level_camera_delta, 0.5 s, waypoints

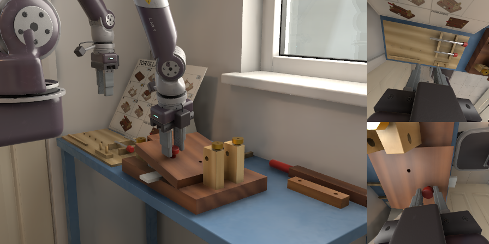R -28 302 964, 0 96 28, -73 20 -66, 30. L -253 218 1310, -1 100 0, 59 0 -81, 36. Base. Camera 409, 0 24 97, 100 1 0

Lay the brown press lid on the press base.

R500511504487498510498 L500500500 B499500500
